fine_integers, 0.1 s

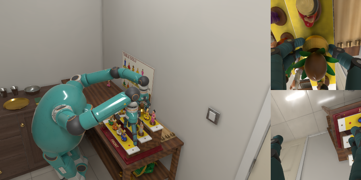R 441 -442 1205, 1 1 -100, -24 97 0, 126, tips 0 -75 145, 12 75 146, -12 74 146. L 547 -25 1084, 1 2 -100, 96 27 2, 42, tips 0 31 145, 12 -29 147, -12 -29 146. Base. Camera 365 -1320 1907, 9 89 -45, 100 -7 5
44094,-44241,120466,-3739,31090,70,12610,0,-7516,14531,1152,7456,14640,-1151,7429,14647,54705,-2466,108419,-19032,-24983,-320,4230,0,3054,14539,1151,-2880,14662,-1152,-2891,14639,0,0,0

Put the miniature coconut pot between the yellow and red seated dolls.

44055,-44260,120468,-3740,31092,71,12610,0,-7595,14482,1151,7449,14647,-1152,7422,14653,54671,-2456,107756,-19054,-24980,-311,2771,0,1892,14196,1152,-1971,14436,-1151,-2076,14426,-11,24,2
